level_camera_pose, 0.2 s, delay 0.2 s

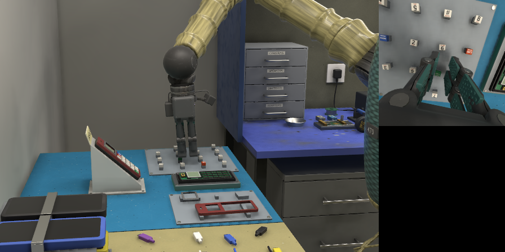R -5 400 1335, 8 100 -1, 1 -1 -100, 22. Camera 440, 0 25 97, 100 0 0
R499600584508600499501499400022

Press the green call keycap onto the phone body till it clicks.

R499602584506600500501500400022
